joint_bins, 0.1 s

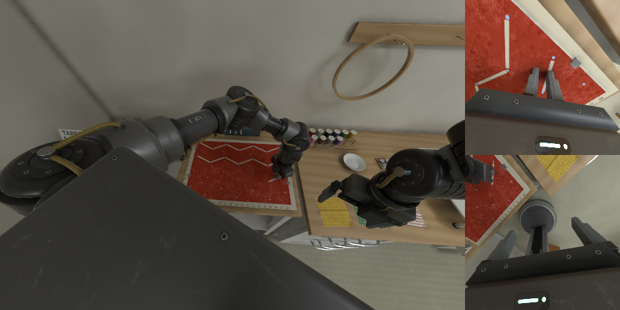R joints 107 23 -93 141 -80 12 -151, 353 -154 1109, 0 0 -100, 0 -100 0, 110. L joints 75 -1 -112 66 -65 -7 124, 522 35 826, 2 1 -100, -58 -81 -2, 16. Torso joints 836. Base. Head 32 56. Camera 109 39 1520, 47 30 -83, 53 -85 0

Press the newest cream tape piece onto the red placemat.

128 127 128 128 128 128 129 255 129 128 128 127 126 131 127 37 128 128 128 128 128 128
